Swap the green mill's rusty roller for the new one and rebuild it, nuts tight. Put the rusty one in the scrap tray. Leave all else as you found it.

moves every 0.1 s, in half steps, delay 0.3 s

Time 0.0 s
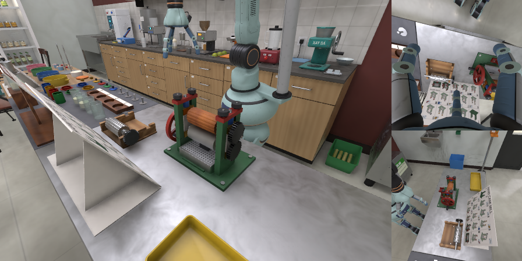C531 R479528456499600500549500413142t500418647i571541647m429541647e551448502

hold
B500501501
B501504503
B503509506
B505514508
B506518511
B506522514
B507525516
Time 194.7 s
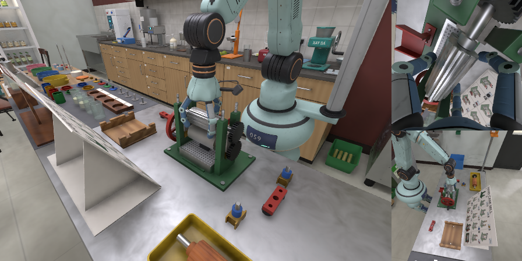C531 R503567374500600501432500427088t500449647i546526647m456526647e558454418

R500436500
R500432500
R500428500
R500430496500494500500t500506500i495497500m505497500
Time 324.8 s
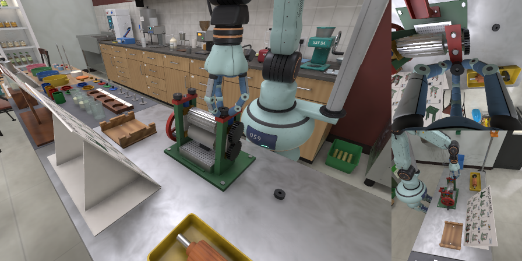C531 R514547357499600500510500400022t500481646i518509646m484508647e564452421

R500500498500620500500
R500500498500620500500
R500500496500618500500
R498500496500620502500
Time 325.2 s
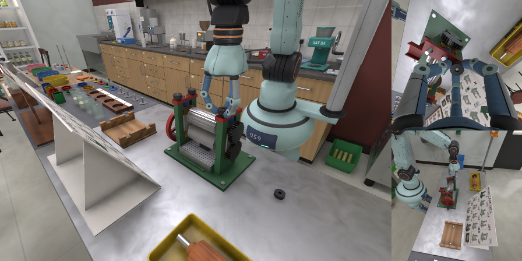C531 R515547357500600500428500430022t500481646i518509646m484507647e564452420

R498500498500618502500
R498500498500620500500
R498500498500620500500
R498500498500618502500
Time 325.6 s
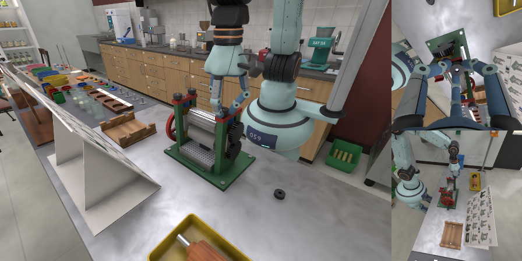C531 R515547357500600500401500513022t500481646i517509646m483507647e564452420

R498500498500618502500
R496500498500620500500t500508497i490496496m512495495
R496500500500620500500t500503499i497499499m504498499
R498500500502604500500t500499500i501500500m499500500
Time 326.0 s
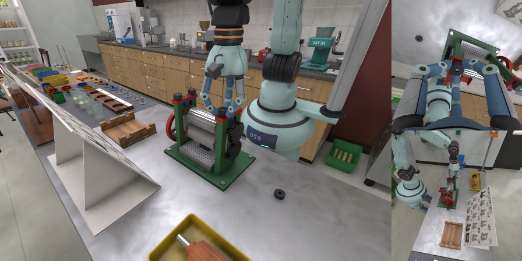C531 R515547357500600500448500586022t500481646i517510646m483507647e564452421

R498500500500520500500t500496500i503501500m498501500
R498500500500430500500t500495500i504502500m496502500
R500500500500388500500t500495500i505503500m495504499
R500500500500382500500i502502500m496505498
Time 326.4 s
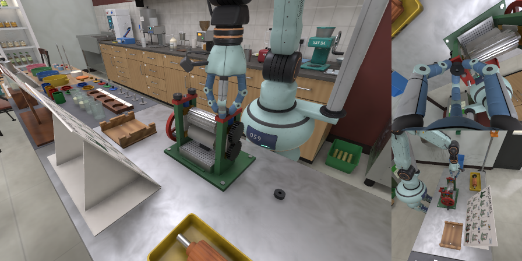C531 R515547357500600500530500595024t500480647i518510647m482508648e564452420

R500500502500382500500t500499500m499504499
R500500500498380500500m500502500
R500500500498382500500m501500500
R500500500500382500500
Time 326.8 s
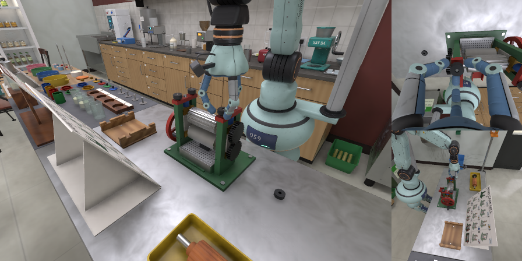C531 R515547357500600500464500593035t500475647i522513647m477511647e564452420

R500500500500382500500
R500500500500382498500
R500500500500380498500
R500500500500382500500
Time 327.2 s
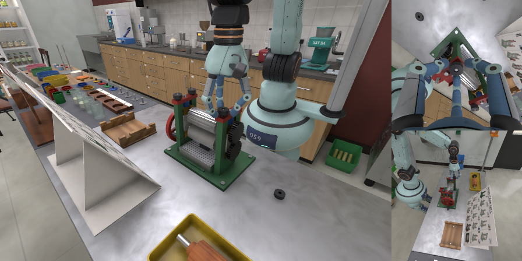C531 R515547357499600500404499529036t500474647i522513647m477513646e564452421

R500500500500382500500
R500500500500382500500
R498500500500380500500
R500500500500382498500
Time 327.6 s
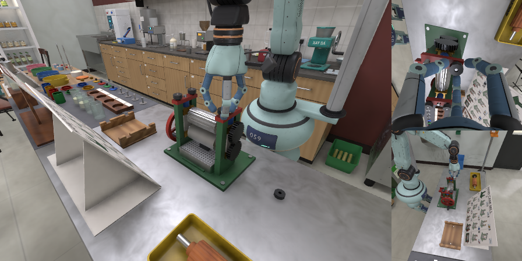C531 R515547357500600500418500443035t500475646i522513647m477513646e564452420

R500500500500382498500
R500500500500382500500
R500500500500382500500
R500500500500382500500
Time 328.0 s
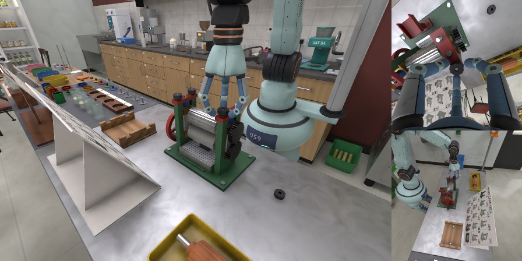C531 R515547357500600500493500400035t500475647i522513647m477513646e564452420

R500500500500380500500
R500500500500382500500t500505500i496497500m504498500
R500500500500380500500
R500500500500388498500t500505500i496497500m504498500
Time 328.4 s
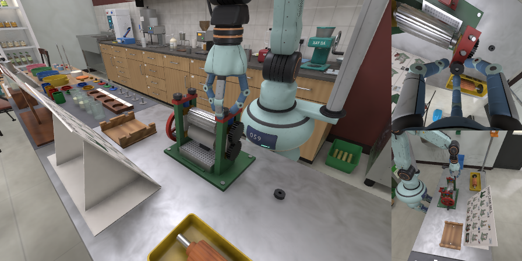C531 R514547357500600500574500433035t500475647i522513647m477513646e564452420

R500500500500432498500t500505500i498499500m504498500
R500500500t500505500i500500499m504498500
R500500500500496500500t500499500m504498500
Rt500504498i494496498m505497498
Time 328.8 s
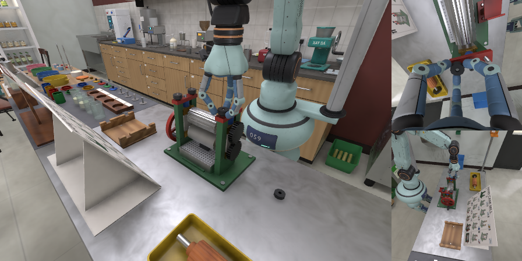C531 R515547357500600500599500513027t500480647i519511647m481511646e564452420

Rt500508496i489494496m509495495
R500500500500508500500
R500500500500550502500i490495496m509495495
R500500500500596502500
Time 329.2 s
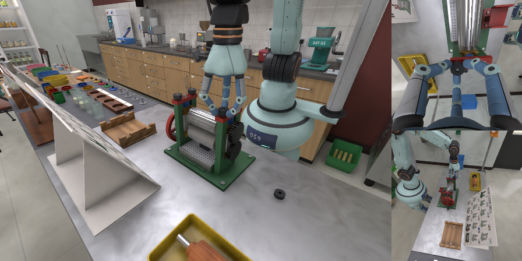C531 R514547357500600500597500524025t500480647i519511646m483510647e564452420

R500500500500616500500t500508496m509494495
R500500500500618500500t500509496i488494495m510493495
R500500498500616500500t500510496i486494494m511492494
R500500498500620502500t500511495i485494493m512492493
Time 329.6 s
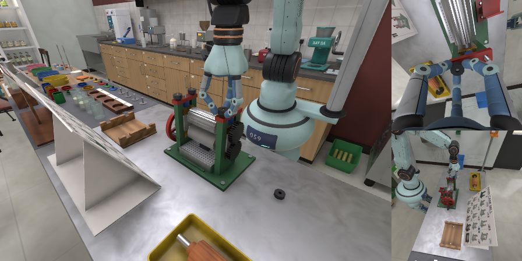C531 R514547357499600500599501487023t500482646i518510646m483510646e564452420

R500500498500620502500
R500500498500620500500m512492494
R500500498500620500500
R498500498500620500500
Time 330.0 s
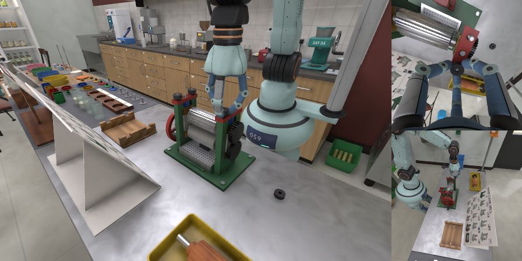C531 R515547357500600500552500415023t500482646i518509646m484510646e564452420

R498500498500618502500
R498500498500618502500
R498500498500618500500
R498500498500618500500
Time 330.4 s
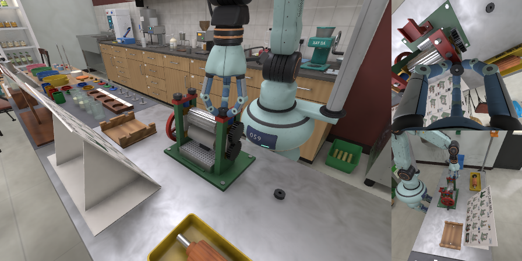C531 R515547357500600500465500406022t500481646i517509646m483509646e564452420

R498500498500620502500
R498500500500620502500t500511495i487495494
R498500500500620500500
R498500500500620500500
